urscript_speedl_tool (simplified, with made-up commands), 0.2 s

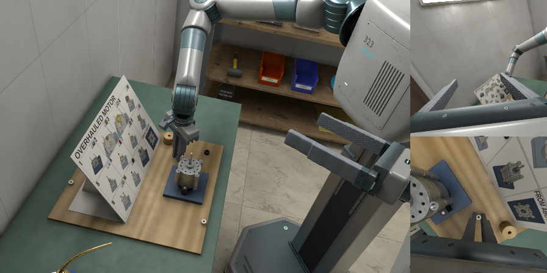R 26 935 888, 0 100 0, -63 0 77, 14. L 233 392 463, -76 7 65, 64 27 72, 128. Base. Camera 1783, 9 68 73, 99 -13 0

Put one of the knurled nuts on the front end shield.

right: speedl(in_tool([0.007, -0.007, -0.108, 0.01, -0.01, -0.39]), a=5)
right: rq_move(254)
left: speedl(in_tool([0.000, 0.000, 0.000, 0.00, 0.00, 0.00]), a=5)
left: rq_move(0)
set_base([0.000, 0.000, 0.00])
